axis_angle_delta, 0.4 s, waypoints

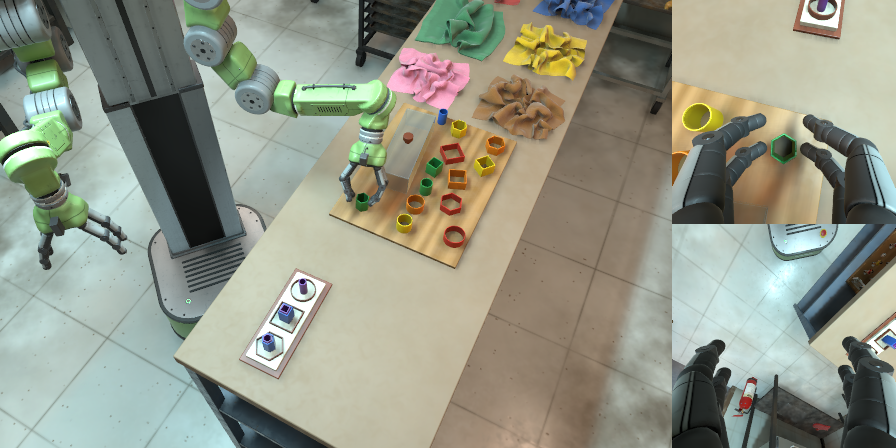R 469 -210 274, 11 0 -99, 15 99 1, 126, tips 18 -74 147, 18 74 147, -18 74 147, -18 -74 147. L 408 426 68, 44 -33 -84, -59 -81 0, 40, tips 18 28 147, 18 -28 146, -18 -28 146, -18 28 146. Base. Camera 1242 59 1237, -54 19 -82, 36 93 -2

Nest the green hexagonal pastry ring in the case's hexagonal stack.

right position: 0.0 0.0 0.0
left position: 0.0 0.0 -1.3; rotation: 0.85 -0.43 0.32 0.1; gripper: 1.6; thumb: 0.0 -1.3 0.0; index: 0.0 1.3 0.0; middle: 0.0 1.3 0.0; ring: 0.0 -1.3 0.0
base: 0.0 0.0 0.0
